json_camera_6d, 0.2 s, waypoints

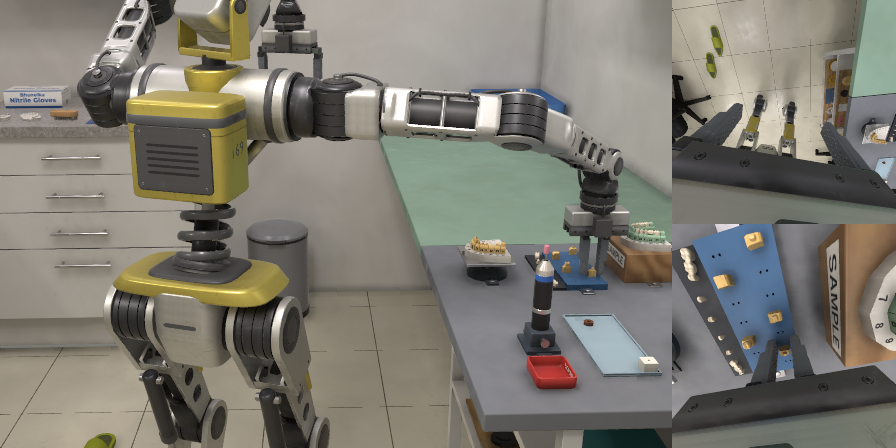R 497 85 1569, 0 95 32, 100 -1 2, 20. L -98 -299 1752, 1 95 32, 95 9 -29, 110. Base. Camera 612, 0 -95 -32
{"right": {"position": [0.497, 0.085, 1.569], "rotation": [-0.027, -0.318, 0.948, 1.000, -0.012, 0.024], "gripper": 0.020}, "left": {"position": [-0.098, -0.299, 1.752], "rotation": [0.300, -0.308, 0.903, 0.954, 0.092, -0.286], "gripper": 0.110}, "base": [0.000, 0.000, 0.000]}

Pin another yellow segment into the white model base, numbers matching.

{"right": {"position": [0.497, 0.084, 1.569], "rotation": [-0.027, -0.319, 0.947, 1.000, -0.012, 0.024], "gripper": 0.014}, "left": {"position": [-0.098, -0.299, 1.752], "rotation": [0.300, -0.308, 0.903, 0.954, 0.091, -0.286], "gripper": 0.110}, "base": [0.000, 0.000, 0.000]}
